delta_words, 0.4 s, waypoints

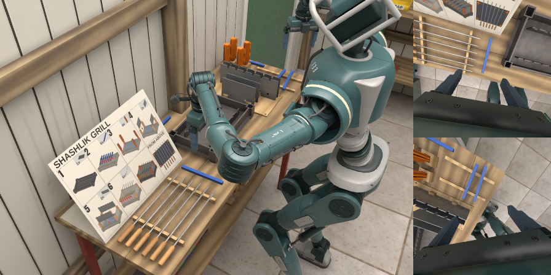R 389 817 1502, 0 100 0, 99 0 16, 110. L -10 840 944, 0 100 0, 49 1 87, 86. Base. Camera 1041, 0 67 75, 100 0 0

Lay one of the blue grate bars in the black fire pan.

R right 0 L left 2 down 136 away 20 ccw 1 close 49 B500500500
